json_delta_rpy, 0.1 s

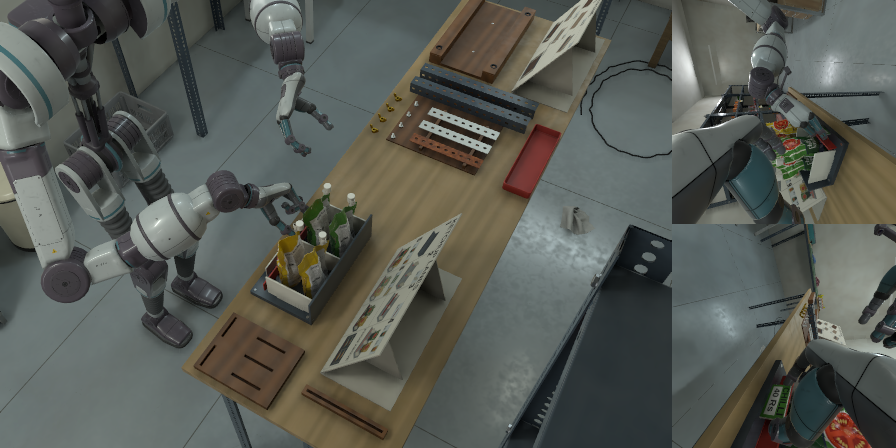R 574 69 35, 69 0 -73, -1 100 -1, 34, tips 21 20 153, 21 95 155, 9 56 79. L 536 233 204, 81 -6 -58, 8 100 0, 89, tips 21 -3 153, 30 -113 154, 6 -113 154. Base. Camera 1216 -812 1499, -30 51 -81, 87 50 -1

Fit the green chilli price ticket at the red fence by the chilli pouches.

{"right": {"grip": 0.16}}
